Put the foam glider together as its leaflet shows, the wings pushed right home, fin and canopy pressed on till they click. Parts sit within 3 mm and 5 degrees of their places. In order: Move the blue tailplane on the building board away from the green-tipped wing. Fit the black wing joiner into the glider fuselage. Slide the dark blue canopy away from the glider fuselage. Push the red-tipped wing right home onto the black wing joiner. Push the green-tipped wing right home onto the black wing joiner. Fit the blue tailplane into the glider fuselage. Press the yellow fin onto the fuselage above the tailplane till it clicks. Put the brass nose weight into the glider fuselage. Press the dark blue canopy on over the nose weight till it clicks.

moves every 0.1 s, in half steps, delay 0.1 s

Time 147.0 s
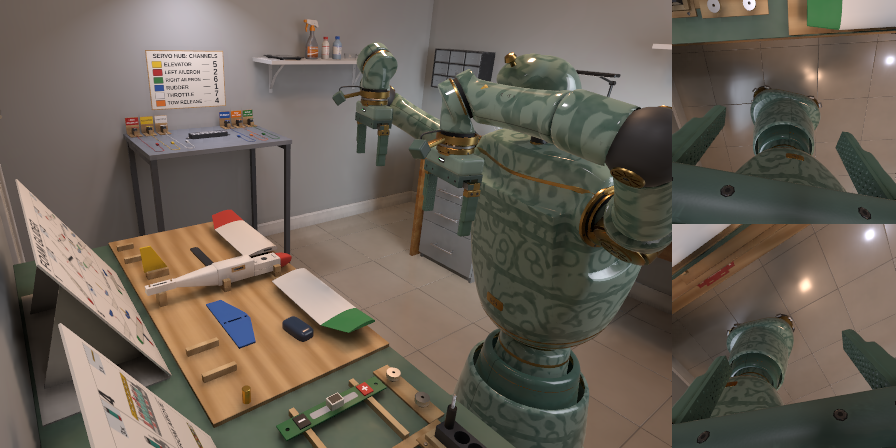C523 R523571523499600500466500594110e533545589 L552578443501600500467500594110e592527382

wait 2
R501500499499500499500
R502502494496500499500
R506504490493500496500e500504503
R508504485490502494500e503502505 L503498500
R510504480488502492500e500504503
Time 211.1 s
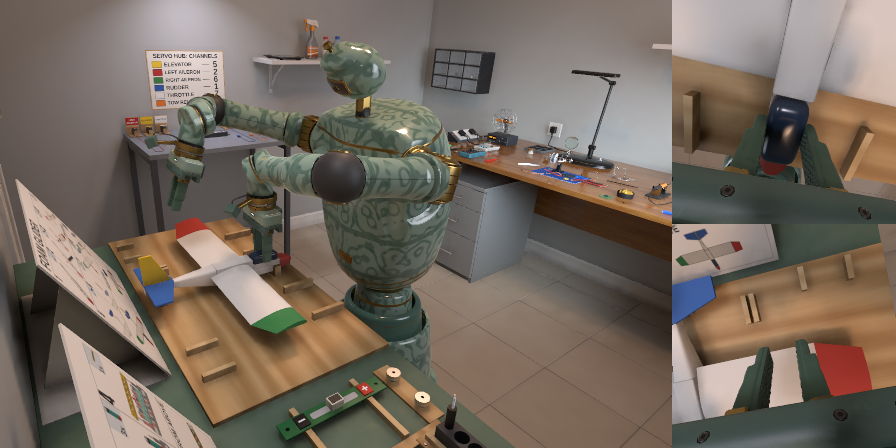C523 R403603509472594479442500581024e409558592 L460628496500600501442499582053e502557438

hold
hold
L501488499
L501466499
L504448490
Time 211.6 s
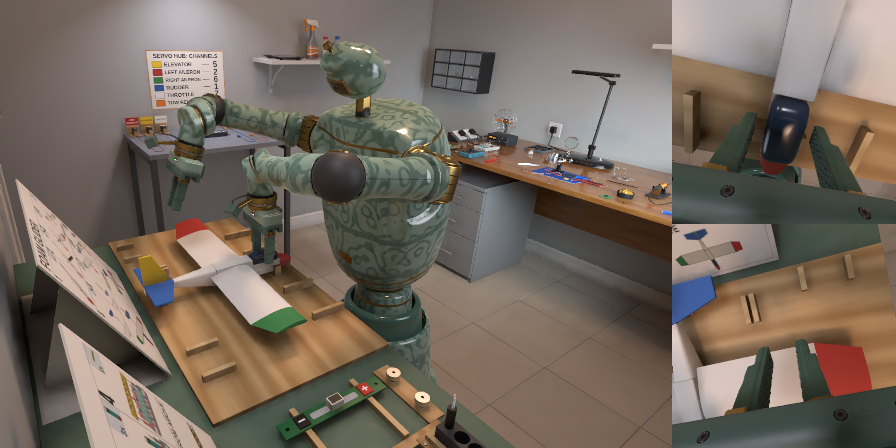C523 R403603509472594479442500581024e409558592 L460627496500600501442499582054e502557438

L510442474e530472481
L518450449
L527466425
L530476412
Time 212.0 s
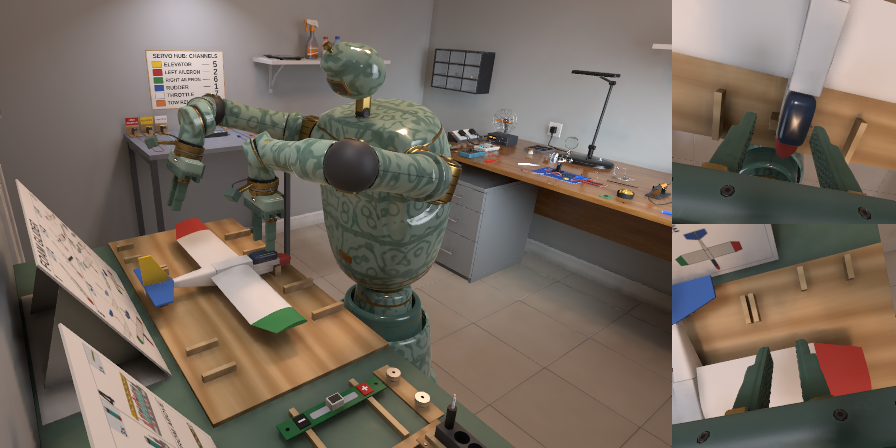C523 R403603509472594479442500581024e409558592 L462616490499600501442499582054e509551434

L531480407
L531478407
L530476409
L529474413
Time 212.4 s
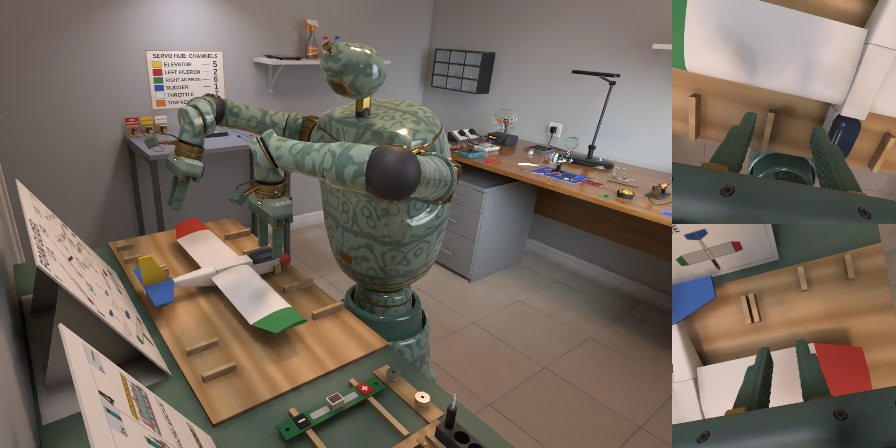C523 R403603509472594479442500581024e409558592 L469611470499600501442499582054e525551424

L526474422
L522478439
L516484458
L508490475
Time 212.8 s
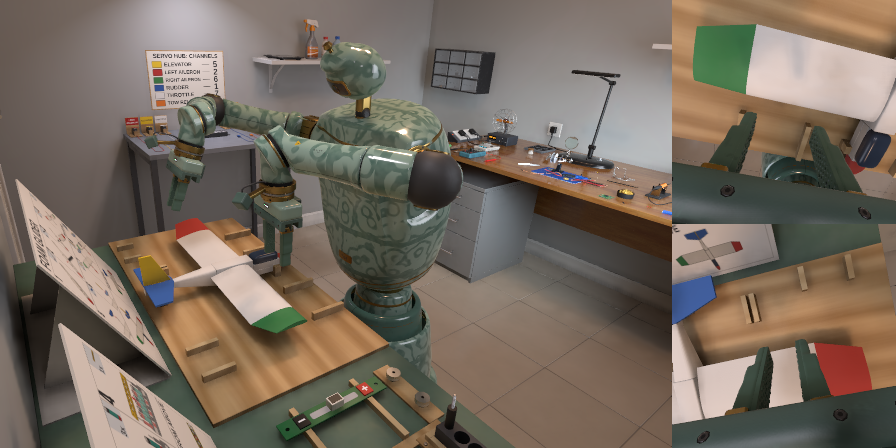C523 R404603509472594479442500581024e409558592 L475606453499600501442499582054e540551419

L504496490
hold
hold
hold
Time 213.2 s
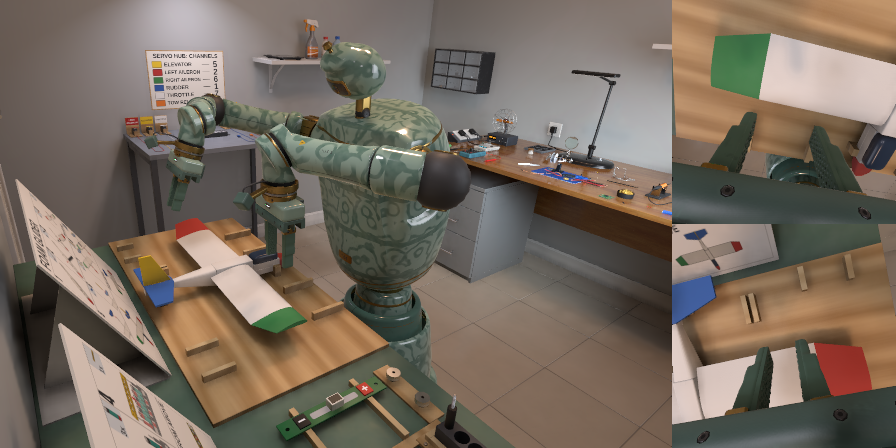C523 R403603509472594479442500581024e409558592 L475605450499600501442499582054e541551419

hold
hold
hold
hold
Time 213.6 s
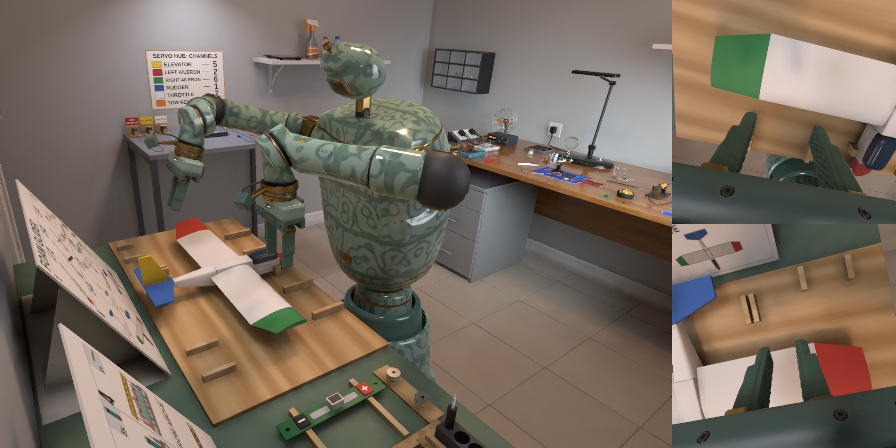C523 R403603509472594479442500581024e409558592 L475605450499600501442499582054e541551419

hold
hold
hold
hold
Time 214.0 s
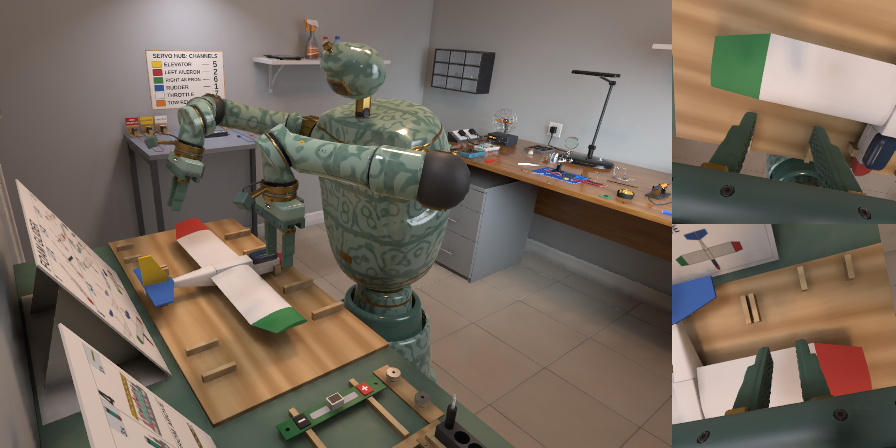C523 R403603509472594479442500581024e409558592 L475605451499600501442499582054e541551419

done
